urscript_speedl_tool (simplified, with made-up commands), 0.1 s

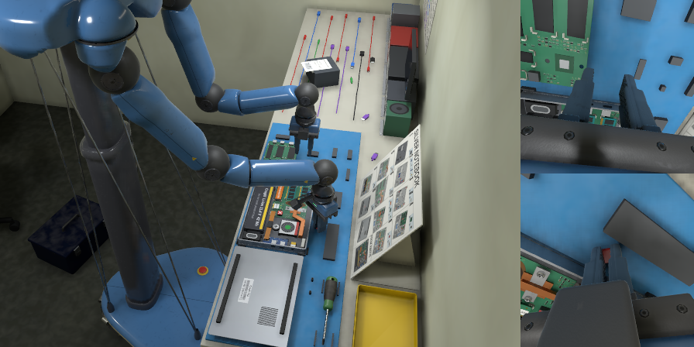R 170 1237 1123, 0 100 0, 55 0 -84, 10. L 135 1168 1409, 0 100 0, 98 0 -20, 32. Base. Camera 1259, -1 67 74, 100 1 0

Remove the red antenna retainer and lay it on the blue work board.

right: speedl(in_tool([0.001, 0.004, 0.005, 0.00, 0.00, 0.00]), a=5)
right: rq_move(213)
left: speedl(in_tool([0.000, 0.000, 0.000, 0.00, 0.00, 0.00]), a=5)
left: rq_move(167)
set_base([0.000, 0.000, 0.00])
